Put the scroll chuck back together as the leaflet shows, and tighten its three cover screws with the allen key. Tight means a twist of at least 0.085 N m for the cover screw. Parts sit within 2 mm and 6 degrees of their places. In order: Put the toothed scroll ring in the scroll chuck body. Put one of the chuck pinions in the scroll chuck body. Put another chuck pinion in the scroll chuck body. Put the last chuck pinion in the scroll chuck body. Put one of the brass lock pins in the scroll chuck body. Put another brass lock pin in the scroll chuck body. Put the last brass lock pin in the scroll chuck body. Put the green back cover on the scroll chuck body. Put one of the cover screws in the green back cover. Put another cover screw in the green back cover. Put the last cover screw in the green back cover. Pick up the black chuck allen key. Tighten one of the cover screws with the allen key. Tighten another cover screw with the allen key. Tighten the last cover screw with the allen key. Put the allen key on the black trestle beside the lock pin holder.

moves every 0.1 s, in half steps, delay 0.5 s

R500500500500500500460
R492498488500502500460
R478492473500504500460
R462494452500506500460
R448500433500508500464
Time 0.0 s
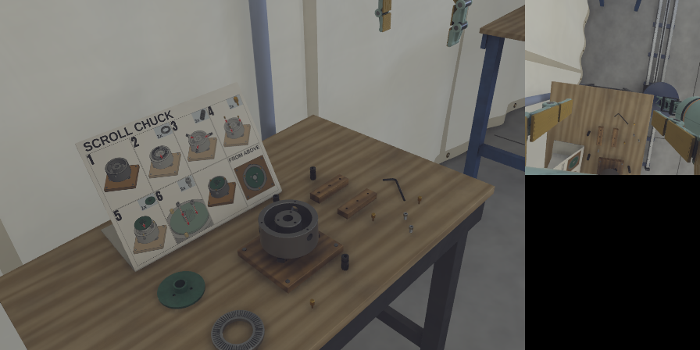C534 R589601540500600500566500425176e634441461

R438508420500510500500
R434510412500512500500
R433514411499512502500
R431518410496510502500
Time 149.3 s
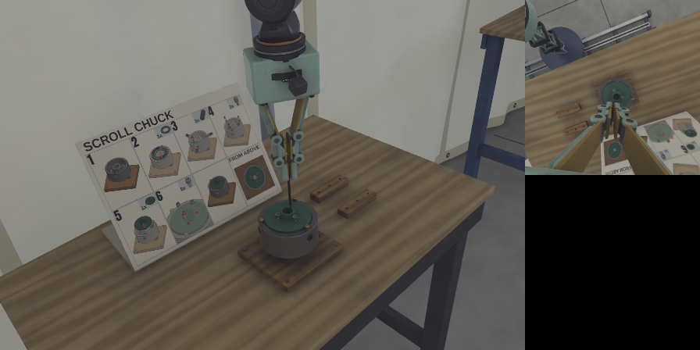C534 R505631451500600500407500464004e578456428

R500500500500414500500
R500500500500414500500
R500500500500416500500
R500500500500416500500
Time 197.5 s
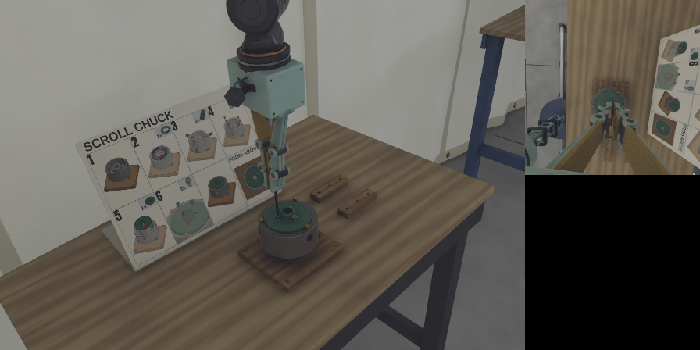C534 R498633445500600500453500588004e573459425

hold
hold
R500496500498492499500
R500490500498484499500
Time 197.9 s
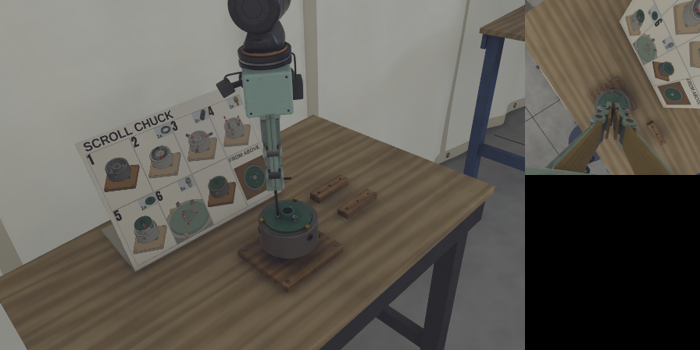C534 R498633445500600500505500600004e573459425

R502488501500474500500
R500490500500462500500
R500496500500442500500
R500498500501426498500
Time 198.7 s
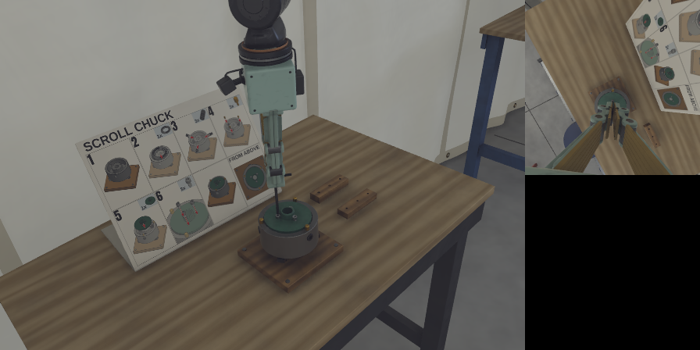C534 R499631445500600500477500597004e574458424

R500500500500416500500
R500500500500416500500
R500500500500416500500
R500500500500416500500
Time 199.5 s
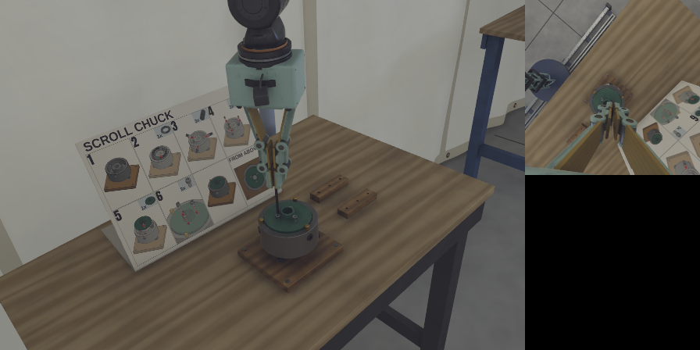C534 R499631445500600500401500512004e574458424

R500500500500416500500
R500500500500416500500
R500500500500416500500
R500500500500416500500
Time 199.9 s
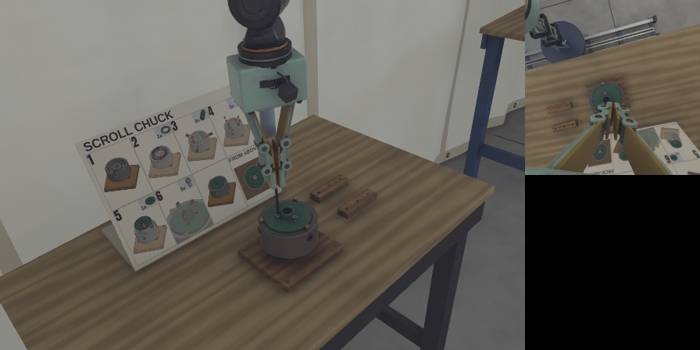C534 R499631445500600500416500446004e574458424

R500500500500416500500
R500500500500414500500
R500500500500414500500
R500500500500416500500
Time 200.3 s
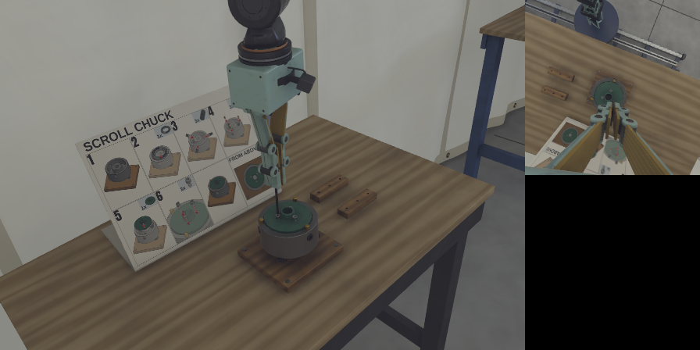C534 R499631445500600500462500407004e574458424

R500500500500416500500
R500500500500416500500
R500498500500416500500
R500498500500416500500
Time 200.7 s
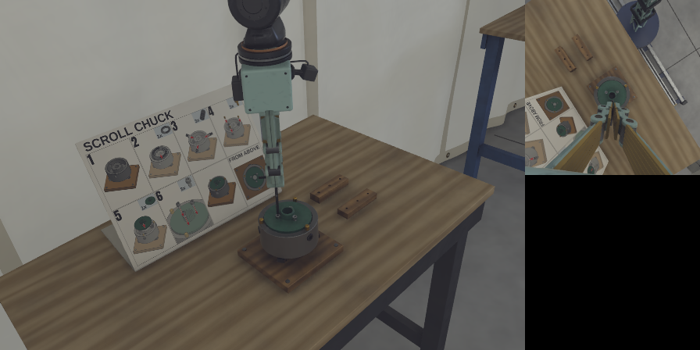C534 R499631445500600500516500401004e574458424

R499500502500414500500
R499502502500414500500
R500500500500416500500
R500498500500416500500
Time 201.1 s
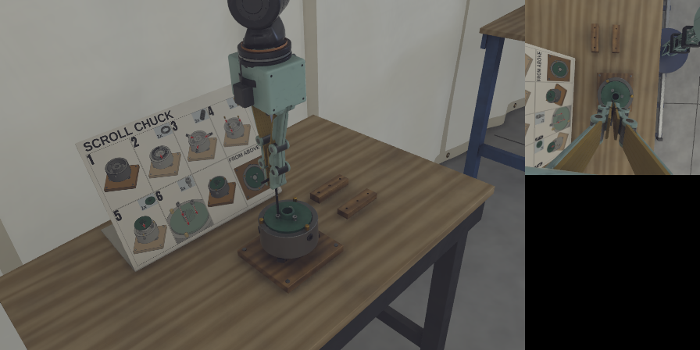C534 R499631445500600500569500428004e574458424

R500498500500416500500
R500500500500416500500
R500502500500428500500
R500506500499450502500
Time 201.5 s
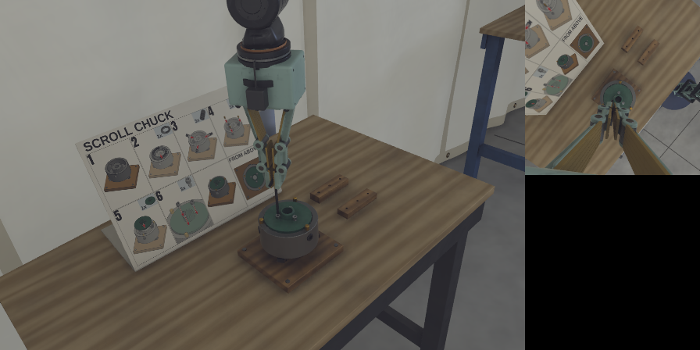C534 R499631445500600500598500482004e574458424

R500510500499472502500
R500510500500488500500
R500508500500516500500
R500504500500552500500
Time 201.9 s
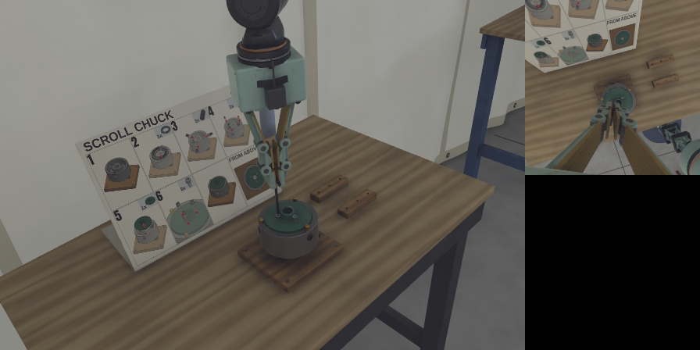C534 R499631445500600500592500539004e574458424

R502502501500576500500
R500500500500584500500
R500500500501586498500
R500500500501586498500
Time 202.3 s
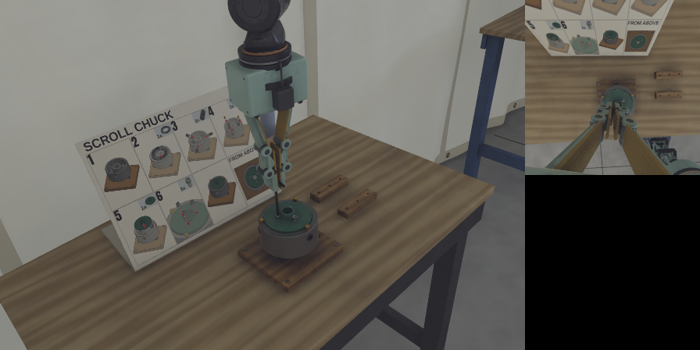C534 R498632445500600500589500547004e573459425

R500500500501584498500
R502500501500584500500
R502500501500586500500
R502500501500588500500
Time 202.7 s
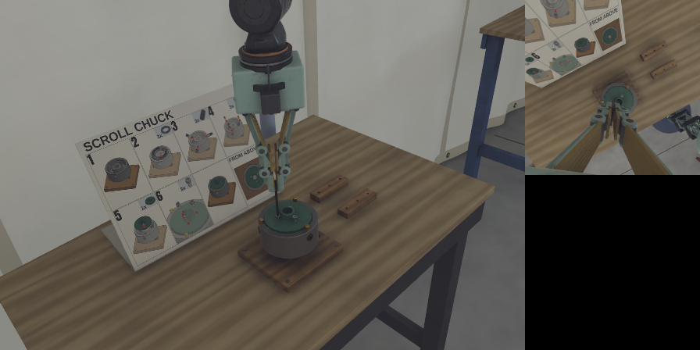C534 R499633445500600500600500490004e573459425

R500500500501586498500
R500500500501584498500
R500500500501586498500
R500500500500586500500
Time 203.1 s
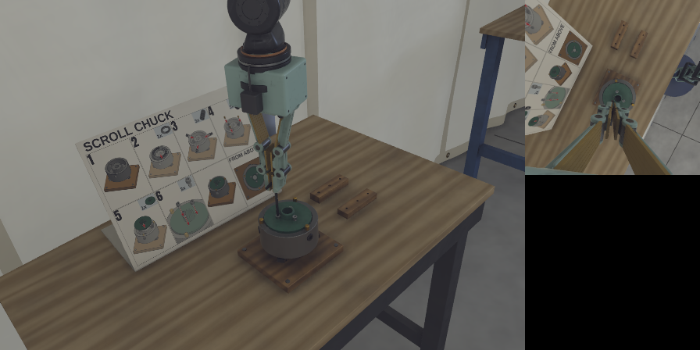C534 R499633445500600500575500434004e573459425

R502500501500586500500
R500500500500586500500
R500500500500586500500
R500500500501586498500
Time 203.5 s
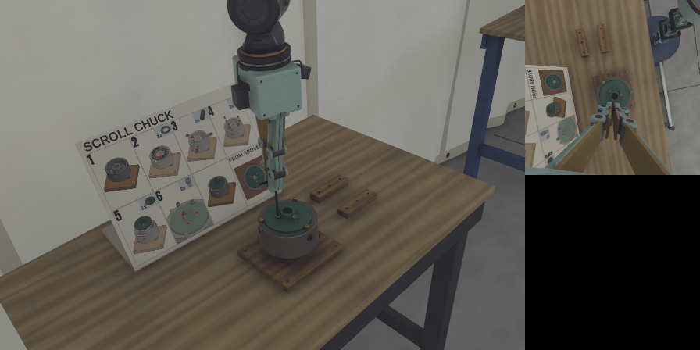C534 R498633445500600500523500403004e573459424

R500500500501586498500
R500500500500586500500
R502500501500586500500
R502500501500586500500
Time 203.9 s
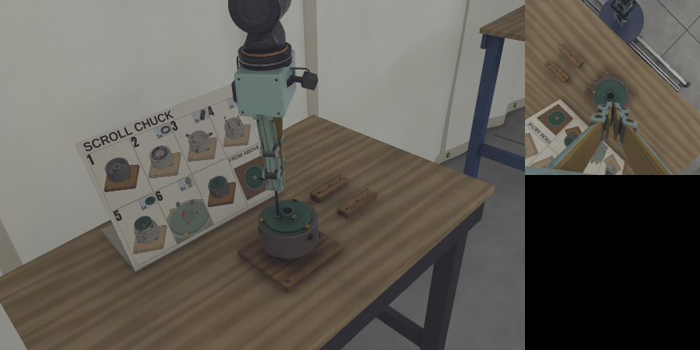C534 R499633445500600500462500408004e573459425

R500500500500588500500
R500500500501586498500
R500500500501586498500
R500500500500586500500
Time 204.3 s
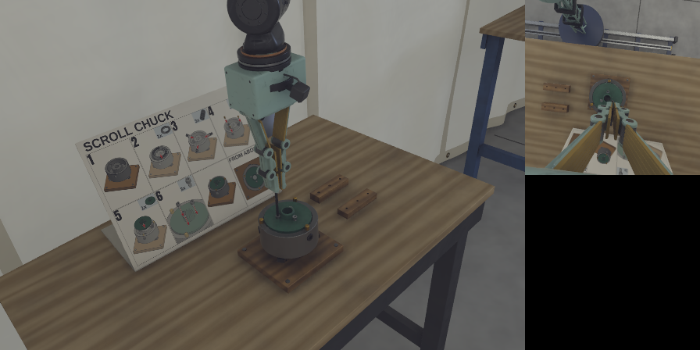C534 R499633445500600500415500448004e573459425

R502500501500586500500
R502500501500580500500
R500500500501552498500
R500500500501520498500
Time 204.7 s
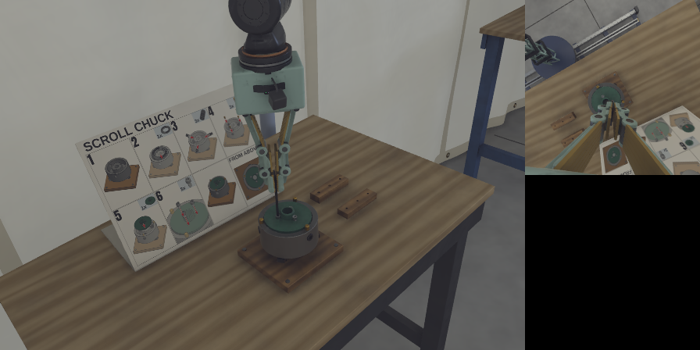C534 R498633445500600500400500508004e573459424

hold
hold
R502500501500528500500
R500500500501556498500
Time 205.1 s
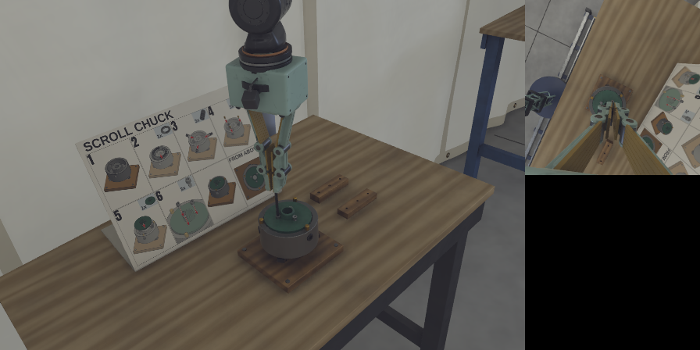C534 R499633445500600499418500557004e573459425

R500500500501570498500
R500500500501564498500
R502500501500542500500
hold
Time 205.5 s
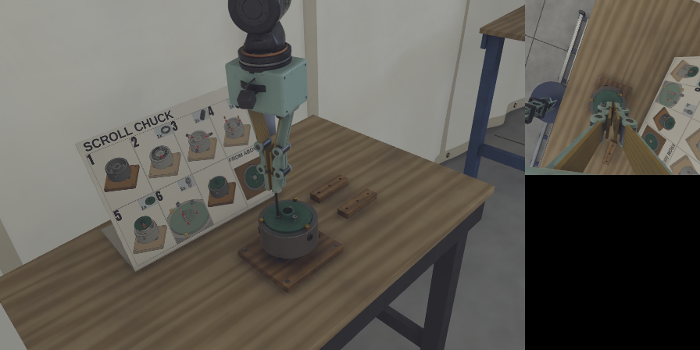C534 R499633445500600499423500564004e573459425

hold
R500500500
hold
hold
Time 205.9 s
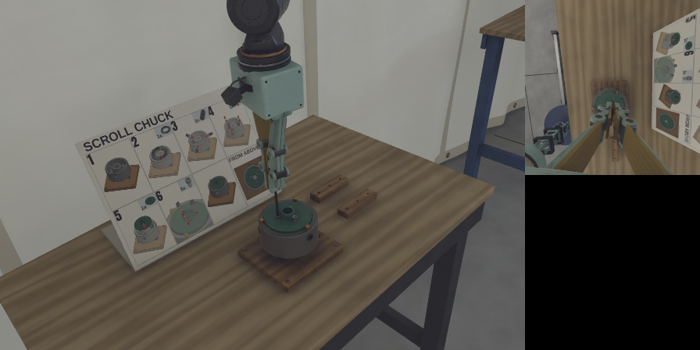C534 R498633445500600500456500590004e573459425

R501500498500524500500
R500500500500546500500
R500500500501558498500
R500500500501554498500
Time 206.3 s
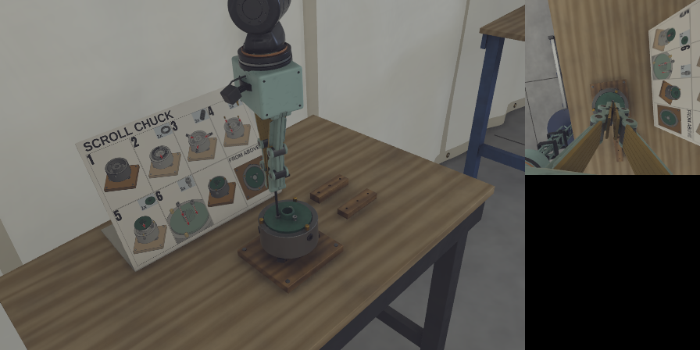C534 R498633445500600500457500590004e573459425

R502500501500534500500
hold
R502500501500502500500
hold
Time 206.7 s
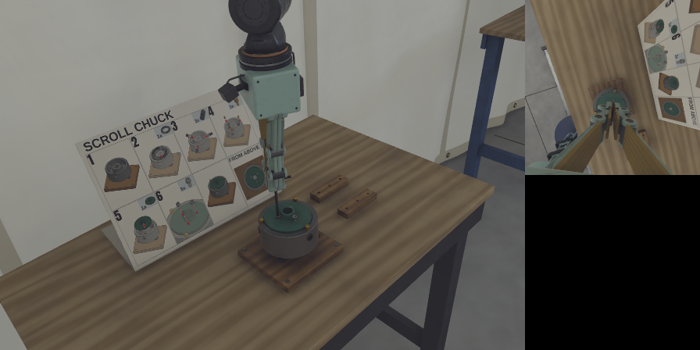C534 R498633445500600500482500598004e573459425

hold
R500500500
hold
R500494500500492500500
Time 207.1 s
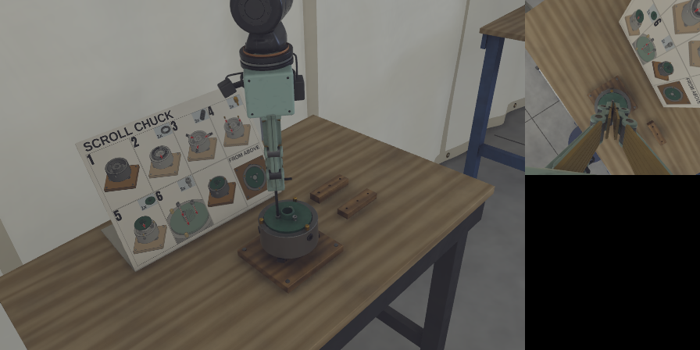C534 R499633445499600500498500600004e574459425

R500490500500484500500
R500486500501472498500
R500490500500462500500
R500496500500444500500
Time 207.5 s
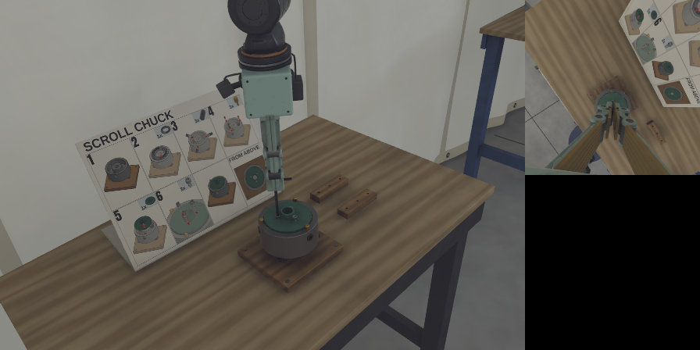C534 R499633445500600500498500600004e573459425

R500500500500426500500
R500500500500418500500
R500500500500416500500
R500500500498416499500
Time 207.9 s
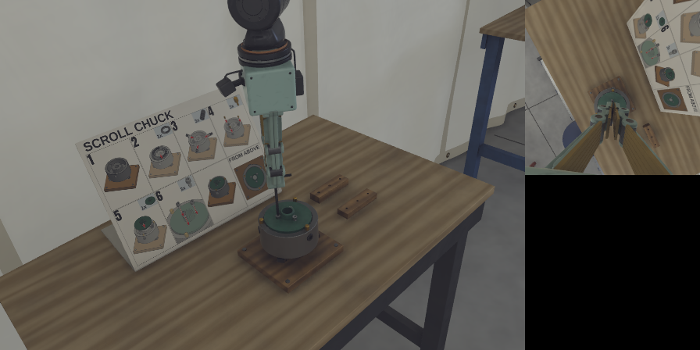C534 R499631445500600500479500598004e574458424

R500500500500416500500
R500500500500416500500
R500498500500416500500
R500500500500416500500
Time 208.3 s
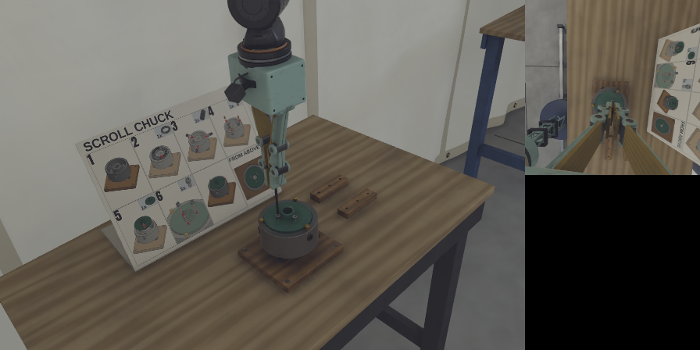C534 R499631445500600500425500566004e574458424

R500500500500416500500
R500500500500416500500
R500500500500416500500
R500500500500416500500
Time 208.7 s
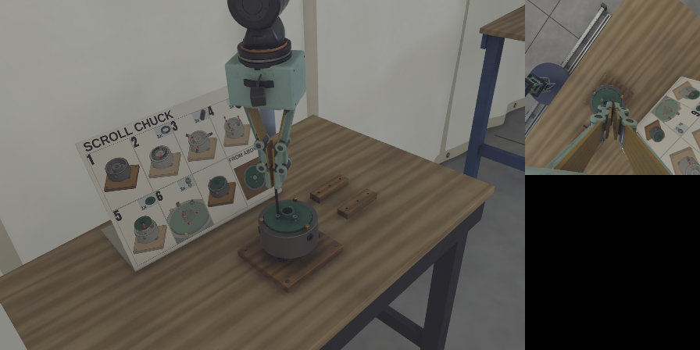C534 R499631445500600500402500518004e574458424

R500500500500414500500
R500500500500414500500
R500500500500416500500
R500500500500416500500
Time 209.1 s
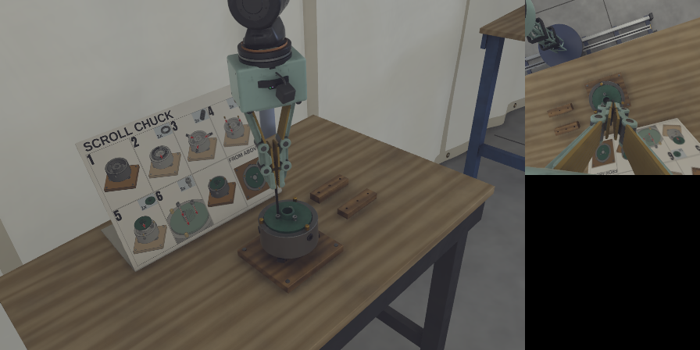C534 R499631445500600500409500458004e574458424

R500500500500416500500
R500500500500416500500
R500500500500416500500
R500498500500414500500
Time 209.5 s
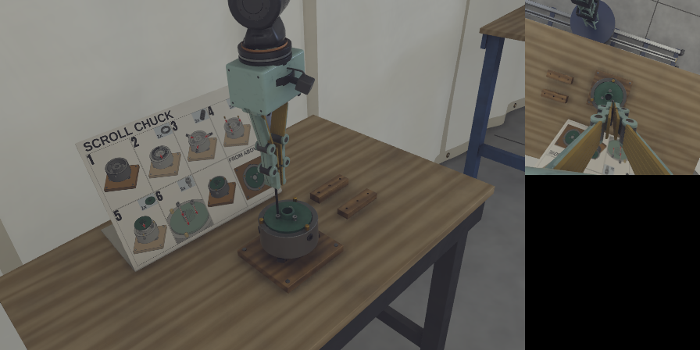C534 R499631445500600500450500413004e574458424

R500500500500414500500
R500500500500416500500
R500500500500416500500
R500500500500416500500
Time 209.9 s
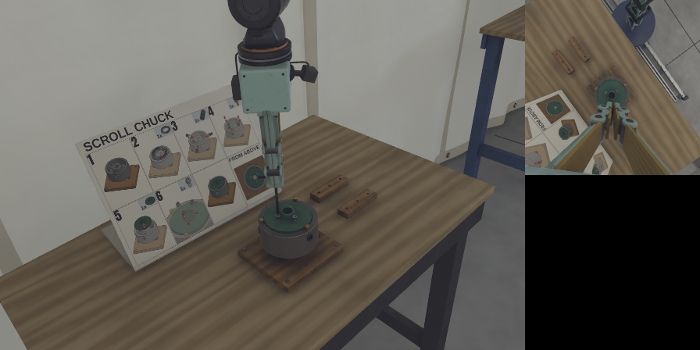C534 R499631445500600500509500400004e574458424

R500500500500416500500
R500500500500414500500
R500500500500414500500
R500500500500416500500
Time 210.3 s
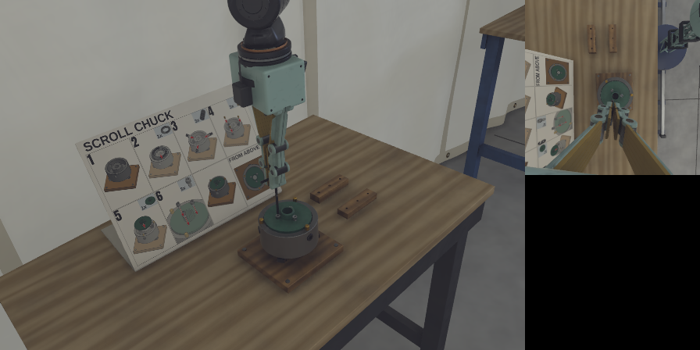C534 R499631445500600500565500424004e574458424

R500500500500416500500
R500500500500414500500
R500500500500414500500
R500502500500428500500
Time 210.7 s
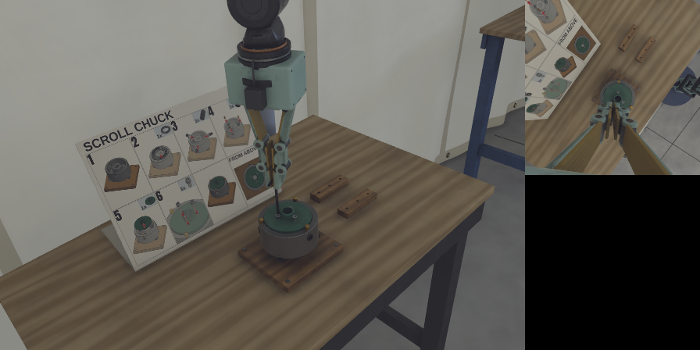C534 R499631445500600500597500476004e574458424

R500504500499450502500
R500508500499474502500
R500510500500490500500
R500508500500514500500
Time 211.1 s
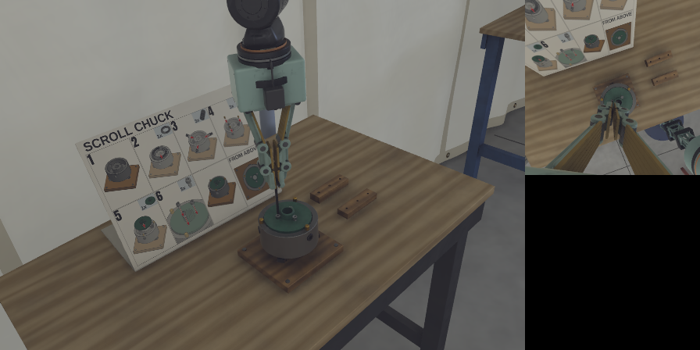C534 R499631445501600500590499543004e574458424

R500504500500548500500
R500502500500574500500
R500502500500582500500
R500502500500576500500
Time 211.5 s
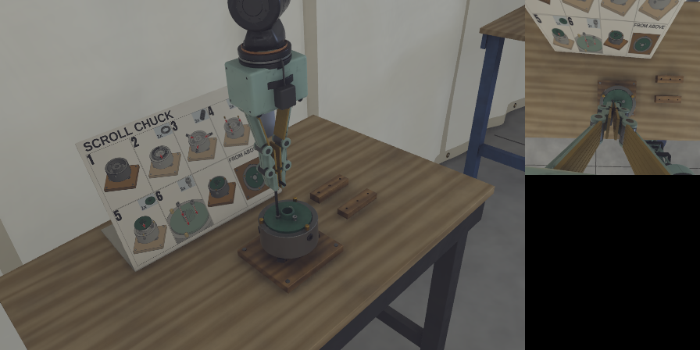C534 R499632445500600500581500558004e573459425

R502502501500548500500
hold
hold
hold
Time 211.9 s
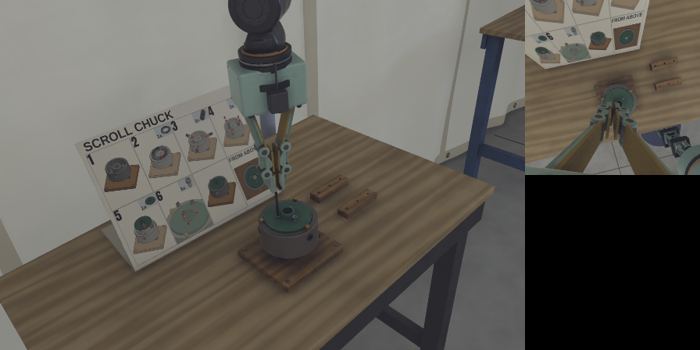C534 R498633445500600500599500511004e573459425

R500500500501488498500
R500496500501474498500
R500490500501472498500
R501484498500476500500
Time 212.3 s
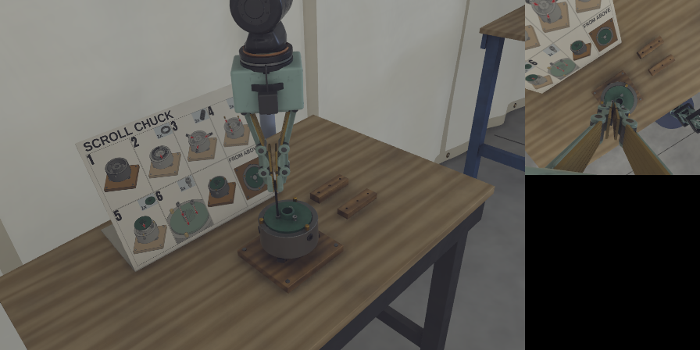C534 R499633445499600499600501498004e574459425

R502482491500474500500
R505486484500470500500
R515492478500470500500
R523498480500472500500
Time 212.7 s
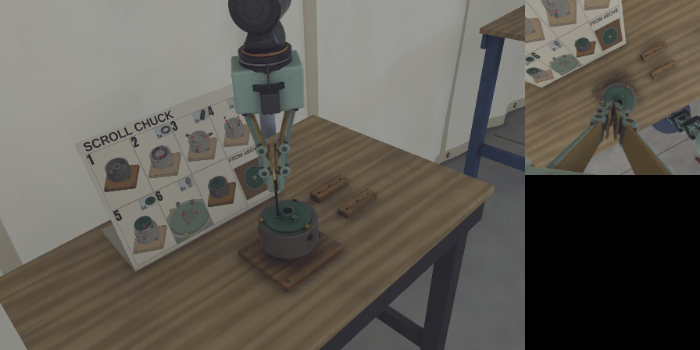C534 R498632445500600500599500511004e574459424

R530500488498472499500
R531500496498472499500
R526500505498474499500
R520500511498470499500
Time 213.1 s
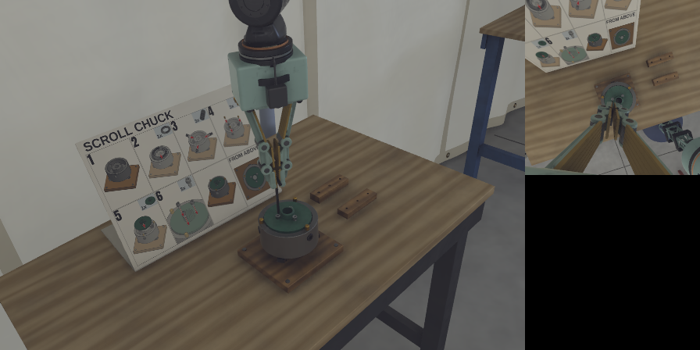C534 R500629442500600500595500531004e576456422

R511502509500456497500
R503500505501440498500
R500500500501430498500
R500502500500434500500
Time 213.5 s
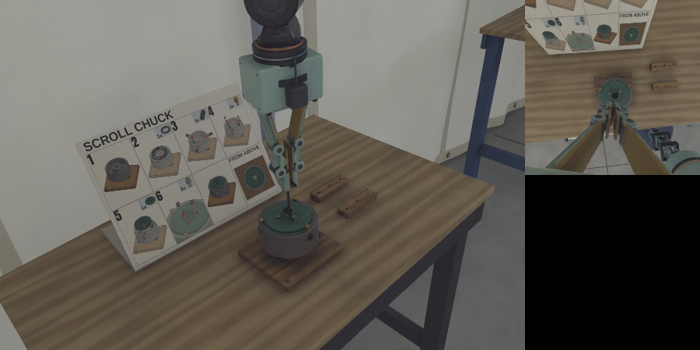C534 R506629441499600500587501549004e579454422

R500506500500458500500
R500508500
hold
hold
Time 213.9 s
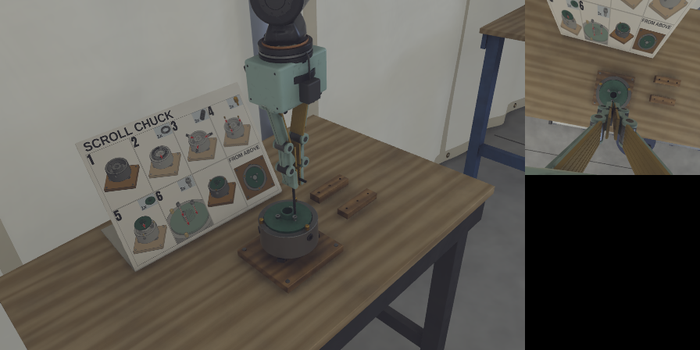C534 R507629442500600500561500579004e580454422

hold
R499502502
R499504502
R500504500
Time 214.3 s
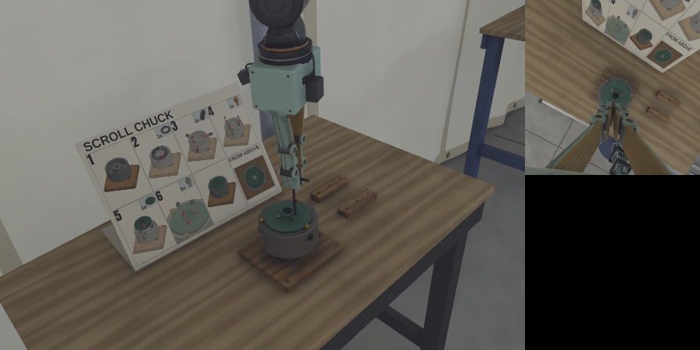C534 R507630442500600500545500589004e579454423

R500504500500504500500
R500502500500532500500
R500502500500564500500
R500500500500582500500
R500500500500584500500
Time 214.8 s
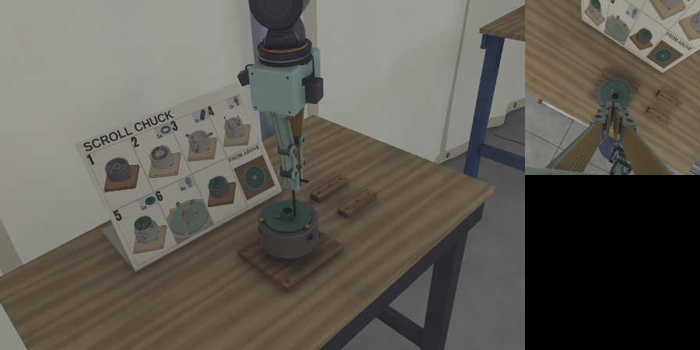C534 R507631442501600500546500589004e579455423

R500500500500582500500
R500500500500580500500
R500500500500582500500
R500500500501582498500
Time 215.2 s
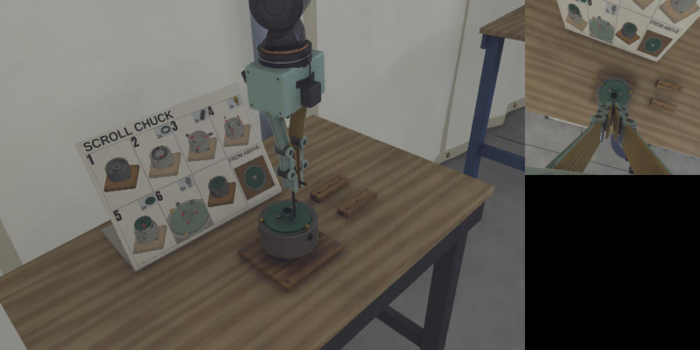C534 R507631442500600500575500566004e578455423

R500500500501584498500
R500500500501582498500
R500502500500582500500
R500502500500582500500
